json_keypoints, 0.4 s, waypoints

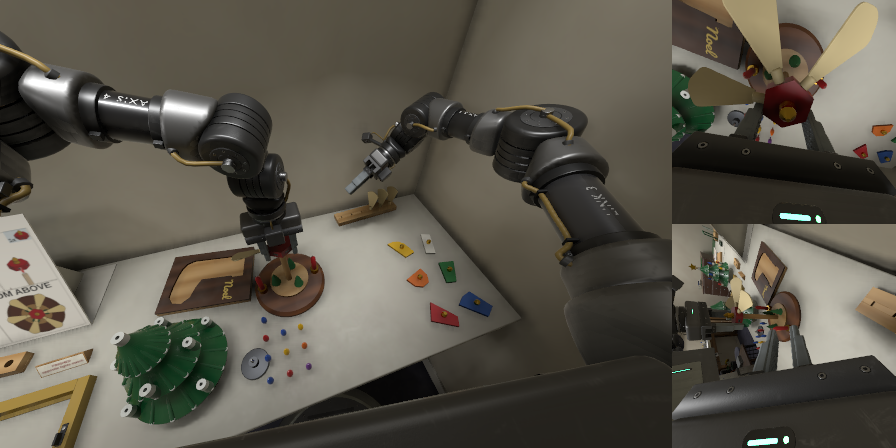R 622 -131 203, -26 78 -58, 64 -31 -70, 18. L 447 67 184, 0 0 -100, 17 -98 0, 51. Base. Camera 128 -12 607, 67 -10 -74, -15 -99 0
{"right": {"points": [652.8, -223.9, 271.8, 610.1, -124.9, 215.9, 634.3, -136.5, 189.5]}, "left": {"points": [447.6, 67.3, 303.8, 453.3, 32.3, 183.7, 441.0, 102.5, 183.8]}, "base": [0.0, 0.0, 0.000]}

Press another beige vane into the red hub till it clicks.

{"right": {"points": [669.4, -241.5, 281.1, 640.9, -160.3, 195.5, 667.1, -179.6, 176.6]}, "left": {"points": [449.3, 63.1, 303.6, 462.6, 35.4, 183.6, 434.8, 90.4, 183.6]}}
